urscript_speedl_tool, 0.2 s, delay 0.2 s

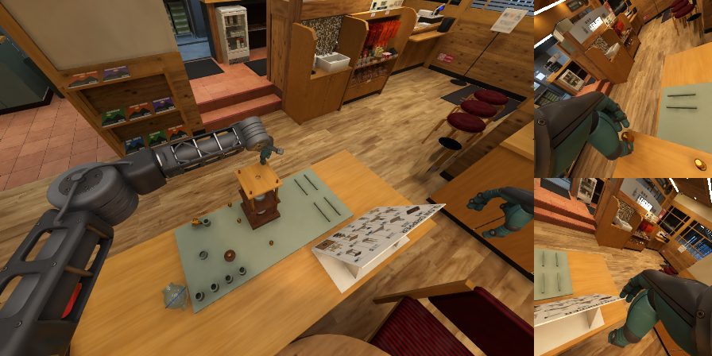R 529 405 192, 0 100 -1, 32 1 95, 62, tips 15 8 125, 23 85 126, 6 85 126, -10 41 66. L -9 503 496, -9 100 3, -29 0 -96, 25, tips 15 -26 124, 24 -65 125, 6 -67 125, -10 -42 57. Head 13 52. Camera 816, 0 78 62, 100 0 0

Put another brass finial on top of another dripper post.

speedl(in_tool([0.000, 0.000, 0.000, 0.00, 0.00, 0.00]), a=5) # right
rq_move(91) # right
set_thumb([0.000, 0.000, 0.000]) # right
set_index([0.000, 0.000, 0.000]) # right
set_middle([0.000, 0.000, 0.000]) # right
set_ring([0.000, 0.000, 0.000]) # right
speedl(in_tool([0.056, 0.158, -0.131, 0.03, 0.01, 0.21]), a=5) # left
rq_move(161) # left
set_thumb([0.000, 0.000, 0.000]) # left
set_index([0.000, 0.000, 0.000]) # left
set_middle([0.000, 0.000, 0.000]) # left
set_ring([0.000, 0.004, 0.013]) # left
set_head([0.00, 0.00])
